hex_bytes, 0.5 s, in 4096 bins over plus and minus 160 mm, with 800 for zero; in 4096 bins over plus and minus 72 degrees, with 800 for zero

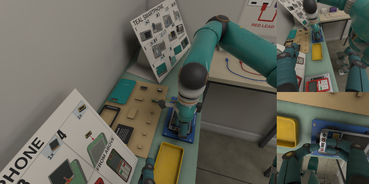R 138 514 357, 1 100 0, 12 -1 99, 13, tips 0 -16 130, 12 14 131, -12 14 131. L 74 319 96, 37 51 78, 87 11 -48, 126, tips 0 75 145, 12 -74 147, -12 -74 147. Camera 536, -1 68 73, 100 2 0

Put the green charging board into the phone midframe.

A23B606F88037FE878DE28007E5800800818801800818801800800800800800800000800800800800800800800800800
